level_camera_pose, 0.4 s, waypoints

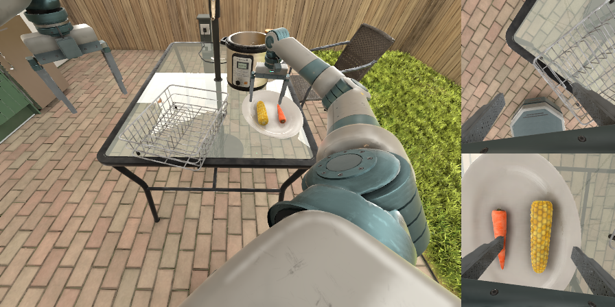R 168 490 767, -2 100 2, -99 -2 12, 128. L -378 288 460, 0 100 0, 72 0 70, 128. Camera 596, 0 76 65, 100 0 0
R542623442498600502401498512128 L405572365500600500572500570128

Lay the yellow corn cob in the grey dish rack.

R541625442500600500400500501128
